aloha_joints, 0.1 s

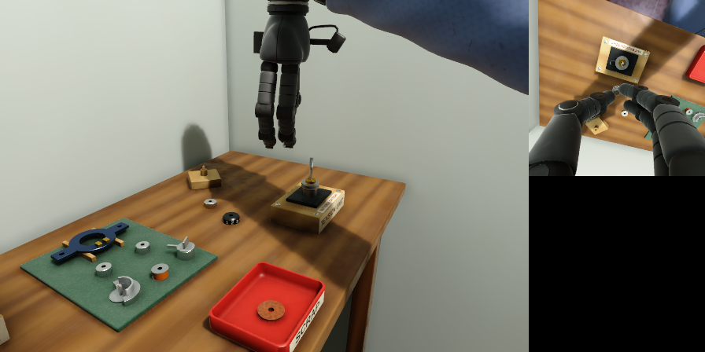R joints 25 -7 -12 86 -5 -110 -126, 825 -32 136, 2 1 -100, -81 58 -1, 9, tips 0 -14 177, 15 13 177, -15 23 178. Torso joints 931. Base. Camera 287 188 289, 88 -31 -37, -33 -94 1
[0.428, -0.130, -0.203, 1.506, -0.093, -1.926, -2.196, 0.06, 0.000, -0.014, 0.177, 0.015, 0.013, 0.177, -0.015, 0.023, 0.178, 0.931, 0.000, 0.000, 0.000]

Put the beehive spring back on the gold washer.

[0.390, -0.120, -0.180, 1.587, -0.103, -1.968, -2.214, 0.00, 0.000, -0.011, 0.175, 0.015, 0.008, 0.175, -0.015, 0.022, 0.178, 0.931, 0.000, 0.000, 0.000]
